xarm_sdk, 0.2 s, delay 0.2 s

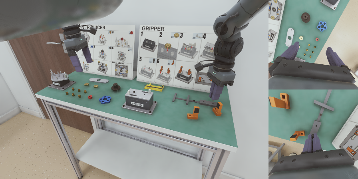R 567 -271 49, 0 0 -100, 87 50 0, 7. L 458 291 169, 4 -13 -99, -97 -24 -1, 94. Base. Camera -35 -183 415, 77 36 -52, 39 -92 -5
right.set_servo_cartesian([566.8, -271.4, 49.4, 179.8, -0.1, 119.9])
right.set_gripper_position(64)
left.set_servo_cartesian([458.0, 291.2, 169.4, -179.4, -7.7, -76.2])
left.set_gripper_position(850)
base.move(0.0, 0.0, 0.0)

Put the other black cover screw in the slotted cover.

right.set_servo_cartesian([552.5, -234.8, 107.7, 180.2, -0.3, 127.1])
right.set_gripper_position(0)
left.set_servo_cartesian([458.1, 291.2, 169.5, -179.4, -7.7, -76.2])
